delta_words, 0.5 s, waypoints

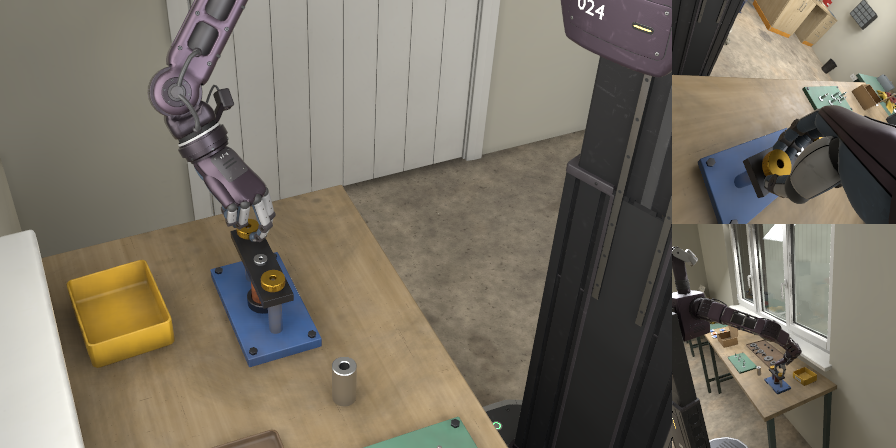R -120 828 954, -1 100 -1, 79 0 -62, 22, tips 12 23 104, 20 58 105, 5 58 105, -8 35 47, -18 35 43. Base. Camera 939, 0 65 76, 100 0 0

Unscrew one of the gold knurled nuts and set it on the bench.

R right 4 near 3 ccw 64 close 15t504527490i499490498m500490496r500500500l500500500 B500500500
